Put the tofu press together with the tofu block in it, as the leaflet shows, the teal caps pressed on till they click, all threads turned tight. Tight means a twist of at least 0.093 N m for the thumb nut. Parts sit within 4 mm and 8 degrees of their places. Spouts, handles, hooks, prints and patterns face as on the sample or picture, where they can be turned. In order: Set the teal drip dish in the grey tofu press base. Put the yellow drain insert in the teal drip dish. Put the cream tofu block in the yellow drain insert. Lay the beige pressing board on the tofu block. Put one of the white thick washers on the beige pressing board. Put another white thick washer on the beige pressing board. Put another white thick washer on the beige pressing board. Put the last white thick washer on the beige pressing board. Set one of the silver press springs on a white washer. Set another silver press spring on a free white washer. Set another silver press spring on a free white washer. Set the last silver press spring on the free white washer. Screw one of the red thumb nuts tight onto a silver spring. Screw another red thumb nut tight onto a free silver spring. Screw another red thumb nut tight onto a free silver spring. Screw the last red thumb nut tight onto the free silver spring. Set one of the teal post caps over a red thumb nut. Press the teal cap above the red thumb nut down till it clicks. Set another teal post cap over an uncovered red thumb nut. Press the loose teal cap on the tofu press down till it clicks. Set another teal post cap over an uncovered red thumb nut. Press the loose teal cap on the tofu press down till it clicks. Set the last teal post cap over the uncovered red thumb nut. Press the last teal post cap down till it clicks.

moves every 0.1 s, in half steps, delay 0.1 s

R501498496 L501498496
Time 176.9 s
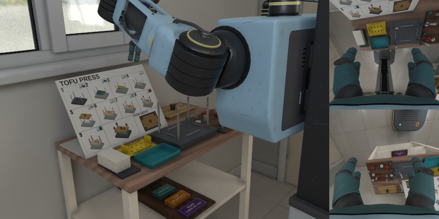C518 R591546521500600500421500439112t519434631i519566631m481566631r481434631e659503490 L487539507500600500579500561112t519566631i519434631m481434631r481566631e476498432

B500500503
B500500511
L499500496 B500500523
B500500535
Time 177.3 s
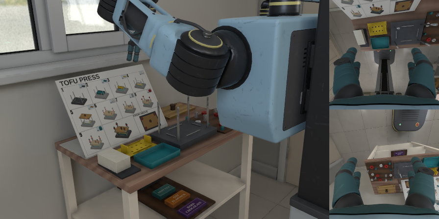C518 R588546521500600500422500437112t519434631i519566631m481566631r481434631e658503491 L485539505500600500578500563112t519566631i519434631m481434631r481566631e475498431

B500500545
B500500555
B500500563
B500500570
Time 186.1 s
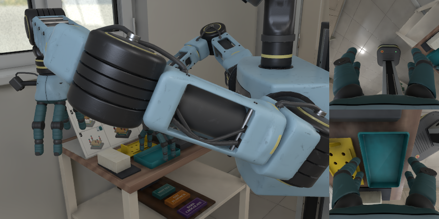C518 R490618488501600500570499429101t519441631i519559631m481559631r481441631e546529528 L444564396500600500511500599112t519566631i519434631m481434631r481566631e486522333

hold
Rt500504500i500495500m500495500r500505500
hold
R502500500t500504500
Rt500504500i500496500m500496500r500504500
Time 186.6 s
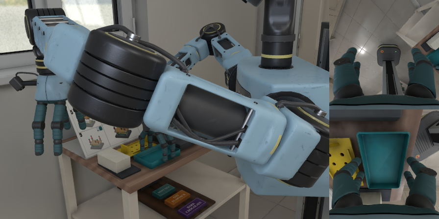C518 R490619488501600500570499429095t519444632i519555631m481555631r481445631e545529528 L444564396500600500511500599112t519566631i519434631m481434631r481566631e486522333

Rt500504500i500496500m500496500r500504500
Rt500504500i500496500m500496500r500504500
R502498498t500502500i500496501m500496501r500504501
Rt500507501i500487501m500487501r500513501
Rt500513501i500478501m500478501r500521501
Rt500514501i500478501m500478501r500522501
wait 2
Rm500479500
R502488498
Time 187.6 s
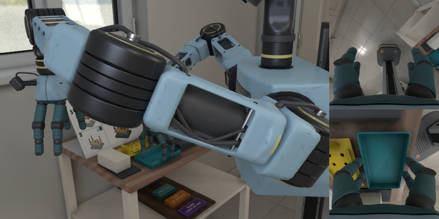C518 R490619488501600500570499429086t519449631i519551632m481551632r481449631e545529528 L444564396500600500511500599112t519566631i519434631m481434631r481566631e486522333

R502476498
R502450498
R502426498
R502398498e536496505
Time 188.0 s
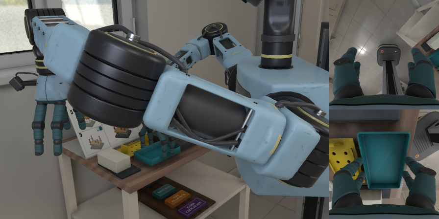C518 R490614488500600500570500429086t519449631i519551632m481551632r481449631e547529529 L444564396500600500511500599112t519566631i519434631m481434631r481566631e486522333

R502380498
R502368498500500500500
R504362501
R508360503
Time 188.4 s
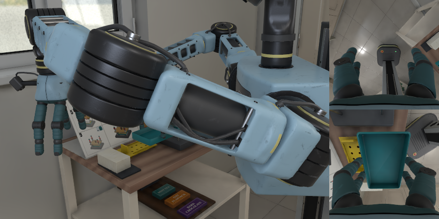C518 R490595488500600500570500429086t519449631i519551632m481551632r481449631e553528529 L444564396500600500511500599112t519566631i519434631m481434631r481566631e486521333

R510364512
R521376533
R533394553e533532511
R534430556
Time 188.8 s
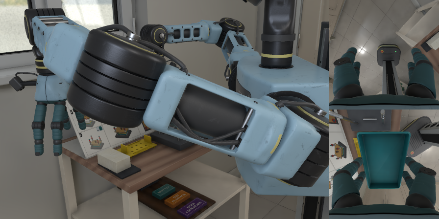C518 R492574491500600500570500429086t519449631i519551632m481551632r481449631e558525528 L444564396500600500511500599112t519566631i519434631m481434631r481566631e486521333

R530464547
R523486538
R518496531e506544511
R518500529e503550510
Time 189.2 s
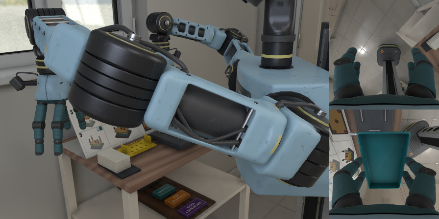C518 R496568499500600499570500429086t519449631i519551632m481551632r481449631e562535531 L444564396500600500511500599112t519566631i519434631m481434631r481566631e486522333

R518500527e499556510
R518500527502498498500e503540507
R518500529e520514503
R531504551e573456486
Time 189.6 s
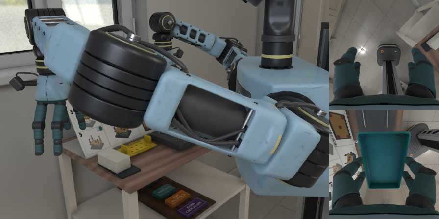C518 R499568503500600499571499429086t519449631i519551632m481551632r481449631e562544533 L444564396500600500511500599112t519566631i519434631m481434631r481566631e486522333

R549506580e616422468
R564510604e630424456
R570512615e612448454
R563518606e584472462
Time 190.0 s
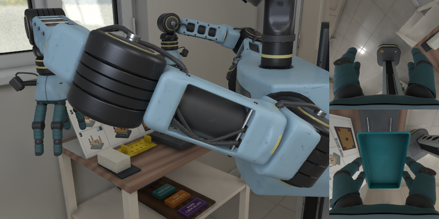C518 R506569516501600500571499430086t519449631i519551632m481551632r481449631e576534529 L445564396500600500511500599112t519566631i519434631m481434631r481566631e486522333

R551524590
R535526562502500500500
R523526536
R512520516
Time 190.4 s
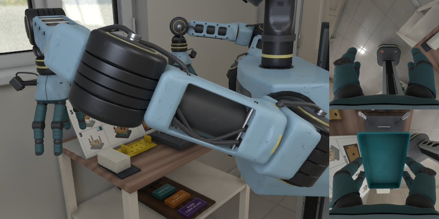C518 R513573530500600499571500429086t519449631i519551632m481551632r481449631e588531523 L444564396500600500511500599112t519566631i519434631m481434631r481566631e486522333

R505514505
hold
hold
R503500496
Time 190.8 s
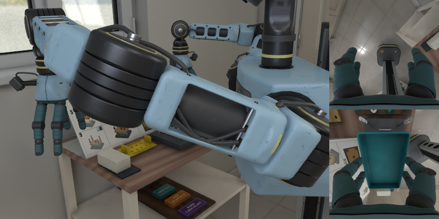C518 R514576532500600500571500430086t519449631i519551632m481551632r481449631e590530522 L444564396500600500511500599112t519566631i519434631m481434631r481566631e486522333

hold
hold
hold
R506508499
R512520502
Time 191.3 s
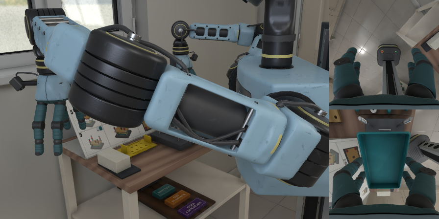C518 R514576532500600500571500430086t519449631i519551632m481551632r481449631e590530522 L444564396500600500511500599112t519566631i519434631m481434631r481566631e486522333

R516546502
R514570502
R510600501500502500500
R506618501
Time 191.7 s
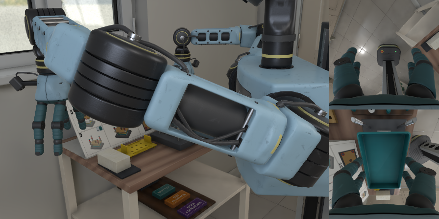C518 R516584532500600500571500429086t519449631i519551632m481551632r481449631e592530521 L444564396500600500511500599112t519566631i519434631m481434631r481566631e486522333

R504620499
R505608497
R503582496
R503556496
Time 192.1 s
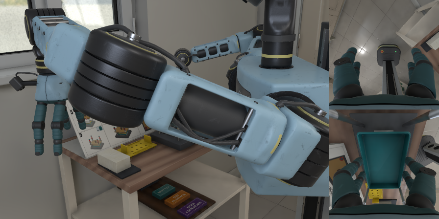C518 R516603533500600500570499429086t519449631i519551632m481551632r481449631e591530522 L444564396500600500511500599112t519566631i519434631m481434631r481566631e486522333

R503530496
hold
hold
hold
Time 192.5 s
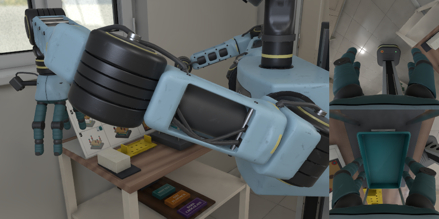C518 R517609532500600500570500429086t519449631i519551632m481551632r481449631e589531523 L444564396500600500511500599112t519566631i519434631m481434631r481566631e486522333

hold
R500502500e499510504
R500504500
R500510500
R502512498
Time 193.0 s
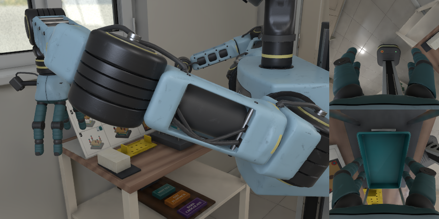C518 R516609533500600500570500429086t519449631i519551632m481551632r481449631e589531523 L444564396500600500511500599112t519566631i519434631m481434631r481566631e486522333

R502512498
R502510498
R502508498
Rt500510501i500484501m500484501r500516501
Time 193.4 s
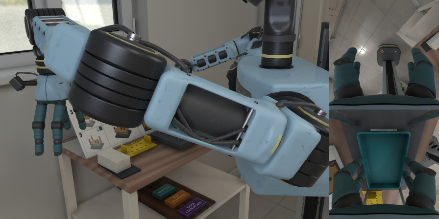C518 R516611533500600500570500429086t519449631i519551632m481551632r481449631e589532524 L444564396500600500511500599112t519566631i519434631m481434631r481566631e486522333

Rt500503501i500495501m500495501r500505501
Rt500499500i500501500m500501500r500499500
Rt500497500i500503500m500503500r500497500
Rt500496500i500504500m500504500r500496500
hold
Rt500497500i500503500m500503500
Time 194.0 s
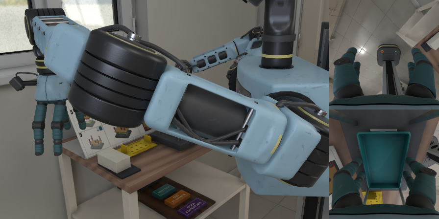C518 R516612533500600500570500429093t519445631i519554632m481554632r481445631e588532524 L444564396500600500511500599112t519566631i519434631m481434631r481566631e486522333

Rm500502500r500498500
Ri500502500m500502500
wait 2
R500496498 L502496498
R500484498e498486502 L502484498e502482502
R500466498e498470502 L502466498e502464502
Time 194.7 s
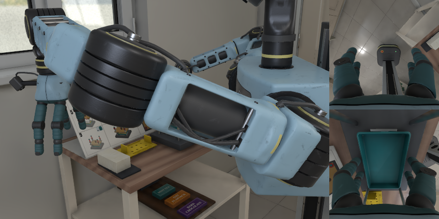C518 R516612533500600500570500429100t519442631i519558631m481558631r481442631e588532524 L444564396500600500511500599112t519566631i519434631m481434631r481566631e486522333

R502448498e500454500 L502448498e502448502
R502434498e502446498 L503434496e501442504
R502438498e500446500 L503438496e499444504
R500440498e500446500 L502440498e500446502
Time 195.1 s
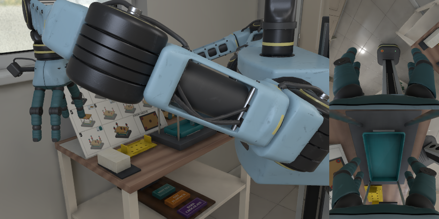C518 R516604533500600500570500429100t519442631i519558631m481558631r481442631e589526523 L444556396500600500511500599112t519566631i519434631m481434631r481566631e486515333

R500444498e498446502 L500446498e498448502
R500442498e498444502 L500444498e500446502
R502442498e498446502 L502444498e500446502
R503444496e498446502 L503446496e500446500
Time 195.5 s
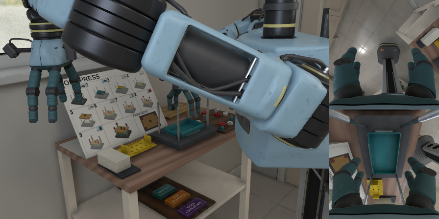C518 R516595533500600500570500429100t519442631i519558631m481558631r481442631e589517523 L444546396500600500511500599112t519566631i519434631m481434631r481566631e486506333

R503452496e497448504 L503452496e498448500
R502466498e495456503 L503466496e498458498
hold
L502494498
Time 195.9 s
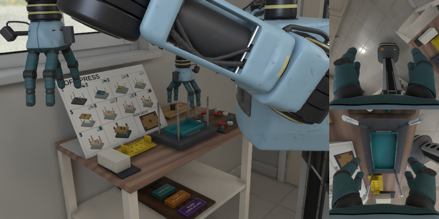C518 R516587533500600500570500429100t519442631i519558631m481558631r481442631e589508524 L444539396500600500511500599112t519566631i519434631m481434631r481566631e486497333

hold
hold
hold
R497496495500496500500t500487497i500513497m500513497r500487497
R491492495500492500500t500482494i500518494m500518494r500482494
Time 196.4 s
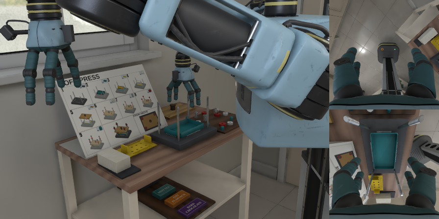C518 R516587533500600500570500429100t519442631i519558631m481558631r481442631e588507524 L444539396500600500511500599112t519566631i519434631m481434631r481566631e486496333

R477488495500484500500
R463482493500476500500
R447476490500466500500i500503498
R437472487500460500500
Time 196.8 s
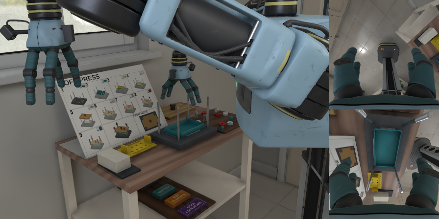C518 R512585532501600500577499436112t519425626i519575626m481575626r481425626e586508525 L444539396500600500511500599112t519566631i519434631m481434631r481566631e486496333

R432472482500454500500
R429472477500454502500
R427474473500452502500
R428476467500452502500
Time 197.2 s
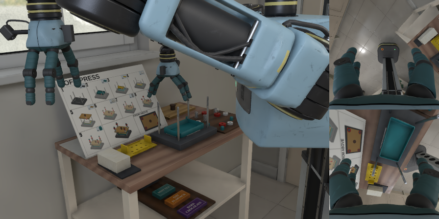C518 R501581530501600500590499457112t519424626i519575625m481576626r481424626e578514529 L444539396500600500511500599112t519566631i519434631m481434631r481566631e486496333

R431478462500452502500
R433482458502452502500
R437486450502452502500
R439490445502452500500
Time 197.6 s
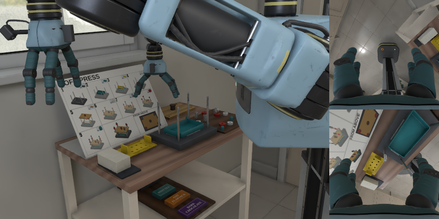C518 R489578524500600500599499483112t519424626i519575625m481576626r481424626e567521533 L444539396500600500511500599112t519566631i519434631m481434631r481566631e486496333

R442496441500454500500
R446504440500454500500
R450518440500452502500
R456532443500452502500
